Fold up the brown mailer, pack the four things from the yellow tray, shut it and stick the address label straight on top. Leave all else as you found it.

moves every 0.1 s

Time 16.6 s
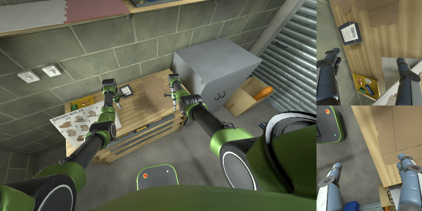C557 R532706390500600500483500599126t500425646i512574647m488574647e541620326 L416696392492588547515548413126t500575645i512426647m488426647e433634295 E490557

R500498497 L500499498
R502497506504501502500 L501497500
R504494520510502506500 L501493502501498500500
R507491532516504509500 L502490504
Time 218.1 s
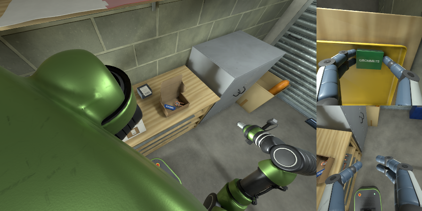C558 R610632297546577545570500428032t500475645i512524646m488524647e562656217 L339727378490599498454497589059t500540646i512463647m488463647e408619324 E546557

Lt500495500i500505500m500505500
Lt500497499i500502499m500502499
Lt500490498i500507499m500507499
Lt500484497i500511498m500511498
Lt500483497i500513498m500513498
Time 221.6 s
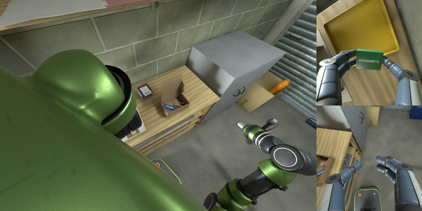C558 R610632297546577545570499428032t500475645i512524646m488524647e562656217 L381701396474595483499518598054t500536645i512465646m488465646e445647316 E546557

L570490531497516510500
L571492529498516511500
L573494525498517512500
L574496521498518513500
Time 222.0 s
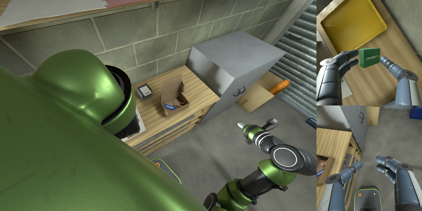C558 R610632297546577545570499428032t500475645i512524646m488524647e562656217 L402698405460591486514522597037t500527644i512473645m488473645e455649316 E546557

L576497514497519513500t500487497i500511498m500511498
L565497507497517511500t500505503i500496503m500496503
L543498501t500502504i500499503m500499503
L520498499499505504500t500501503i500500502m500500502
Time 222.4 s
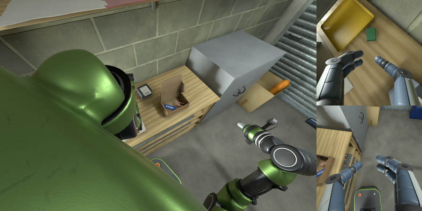C558 R610632297546577545570500428032t500475645i512524646m488524647e561656217 L423697410447584491529527592029t500523645i512477646m488477646e463652313 E546557

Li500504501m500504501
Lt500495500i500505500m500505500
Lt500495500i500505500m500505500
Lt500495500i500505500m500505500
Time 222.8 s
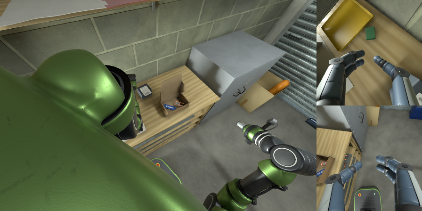C558 R610632297546577545570499428032t500475645i512524646m488524647e562656217 L425697409446583492529528591018t500518645i512482647m488482647e465652313 E546557

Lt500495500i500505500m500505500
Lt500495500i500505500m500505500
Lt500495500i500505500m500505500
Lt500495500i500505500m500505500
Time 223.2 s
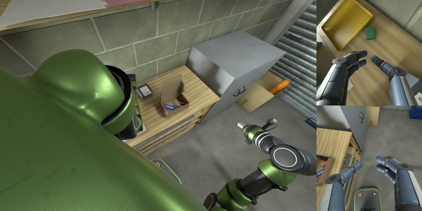C558 R610632297546577545570500428032t500475645i512524646m488524647e561656217 L424697409446584492529528591007t500512645i512488647m488488647e464652313 E546557

Lt500495500i500505500m500505500
Lt500498500i500503500m500502500
L493501499500499496500t500511500i500490500m500490500
L482504499501498489500t500521500i500481500m500481500
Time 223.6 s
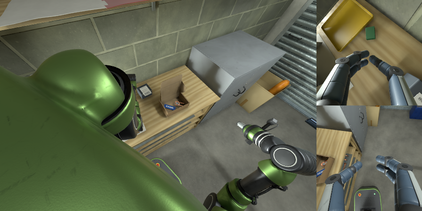C558 R610632297546577545570500428032t500475645i512524646m488524647e561656217 L424697410446584492529528591003t500510645i512490647m488490647e464652313 E546557

L471507500502496483500t500527500i500475500m500475500
L465510500502495479500t500525500i500475500m500475500
L464511500502494479500
L464512499503494480500
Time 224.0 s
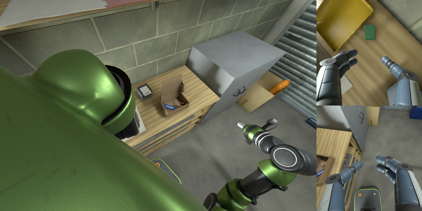C558 R610632297546577545570500428032t500475645i512524646m488524647e562656217 L415701410464593491530521593061t500540646i512462647m488462647e458650317 E546557

L466514499503494482500
L467516499504494484500
L468518499504494486500
L469520499505494487500
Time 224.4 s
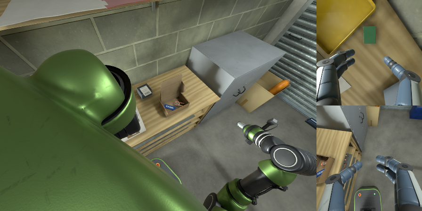C558 R610632297546577545570500428032t500475645i512524646m488524647e562656217 L405706410482598492526512596067t500543646i512459647m488459647e449646320 E546557

L470522499505493489500
L471523499505493490500
L472523499505493491500
L474523499505493492500
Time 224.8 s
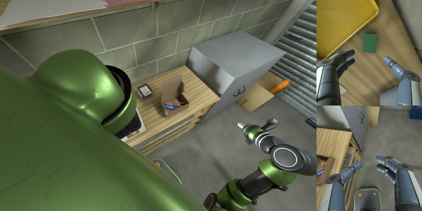C558 R610632297546577545570500428032t500475645i512524646m488524647e562656217 L396714410495600496520505598067t500543646i512459647m488458647e442642324 E546557

L479518499505495494500
hold
L494505498
hold
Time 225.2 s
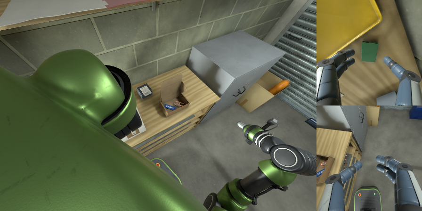C558 R610632296546577545570500428032t500475645i512524646m488524647e562656217 L391719411500600500516500599067t500543646i512459647m488458647e437639325 E546557

hold
hold
L500509499
L500520499
